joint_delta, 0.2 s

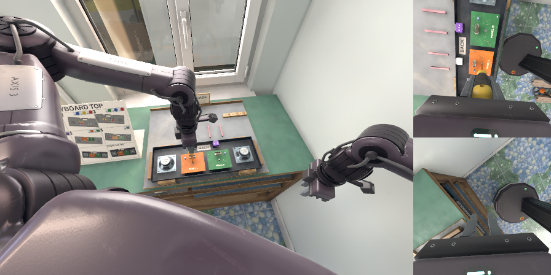R joints 87 57 -100 116 -78 -8 58, 403 -230 177, 0 1 -100, -100 0 0, 25. L joints 108 50 -120 120 -70 1 98, 399 207 204, 0 0 -100, -86 -51 0, 32. Torso joints 771. Base. Head 22 55. Camera 121 27 731, 53 21 -82, 37 -93 0

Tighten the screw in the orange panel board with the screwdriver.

R501499500499499501500500 L519492472504520503223469 B500500500
